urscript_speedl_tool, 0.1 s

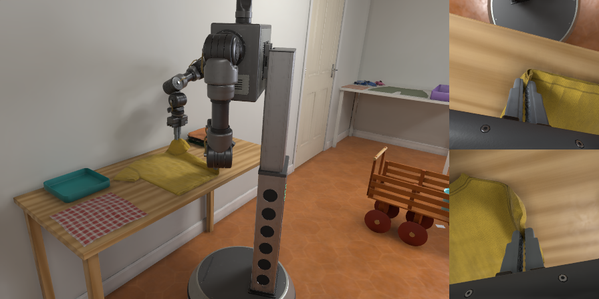R -243 584 1688, -4 100 3, 62 0 78, 5. L -23 649 1454, 3 100 3, -62 4 -78, 6. Base. Camera 692, 1 36 93, 100 -3 0

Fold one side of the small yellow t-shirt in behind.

speedl(in_tool([0.003, -0.096, -0.031, 0.01, 0.05, 0.00]), a=5) # right
rq_move(238) # right
speedl(in_tool([0.000, 0.027, -0.010, 0.05, -0.01, 0.00]), a=5) # left
rq_move(238) # left
set_base([0.000, 0.000, 0.00])
